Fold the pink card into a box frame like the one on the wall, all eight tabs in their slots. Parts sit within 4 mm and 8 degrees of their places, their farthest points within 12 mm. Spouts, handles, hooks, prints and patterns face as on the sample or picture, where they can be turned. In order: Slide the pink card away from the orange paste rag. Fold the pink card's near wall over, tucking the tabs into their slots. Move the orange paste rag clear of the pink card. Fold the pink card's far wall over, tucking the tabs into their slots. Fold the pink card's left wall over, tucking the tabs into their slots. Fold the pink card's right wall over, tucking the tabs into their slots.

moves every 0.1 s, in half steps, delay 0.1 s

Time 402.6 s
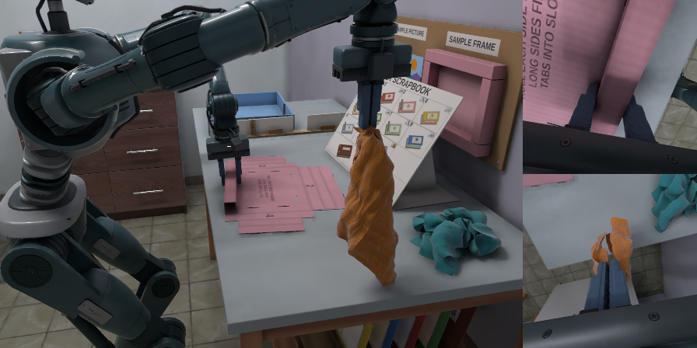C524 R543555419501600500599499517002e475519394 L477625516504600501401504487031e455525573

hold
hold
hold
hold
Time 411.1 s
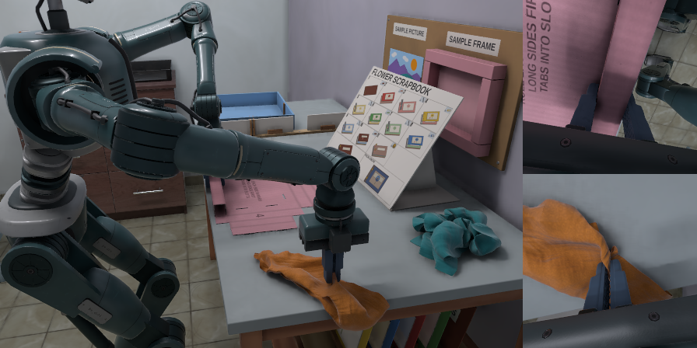C524 R530623407502600500599498517004e466543376 L465625514501600500402501482029e455522571

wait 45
R503502500
hold
hold
hold
hold
R489494523499492501500e503490503 Le503514503
R480488544499482501500
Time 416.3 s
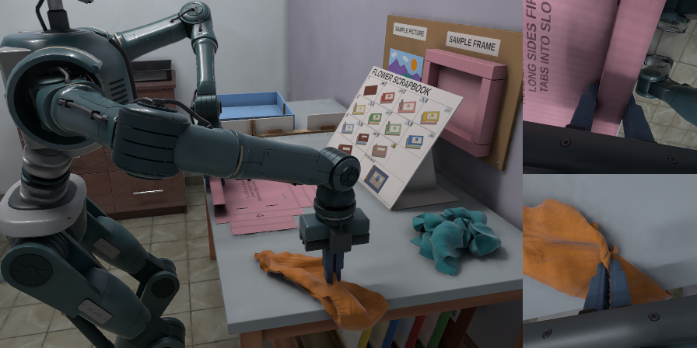C524 R530623407502600500599498517004e466543376 L465625514501600500402501482029e455522571

R476488554500476500500
R474494556500476500500
R473500557501478501500
R474504556501478501500
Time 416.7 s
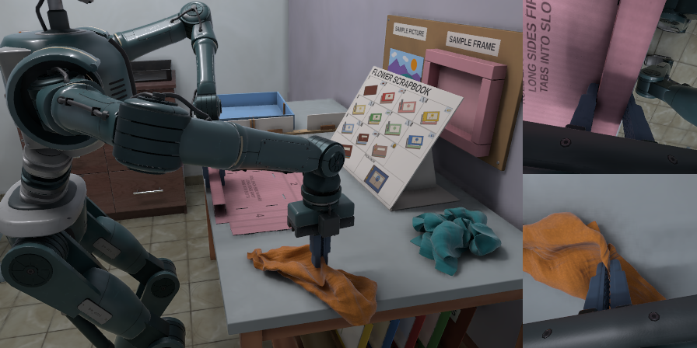C524 R525621416501600500595499530003e467541377 L465625514501600500402501482029e455522571

R480508547500476500500
R485508536500478500516
R492506520500488500500
hold
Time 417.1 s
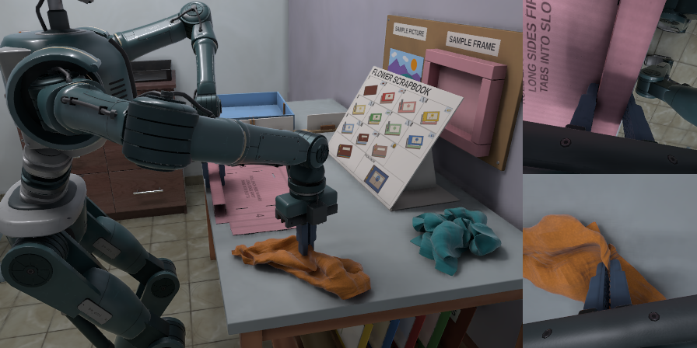C524 R520622428501600500588499548007e469541379 L465625514501600500402501482029e455522571

hold
R501500499500500500520
R501498499
R501494501500500500527
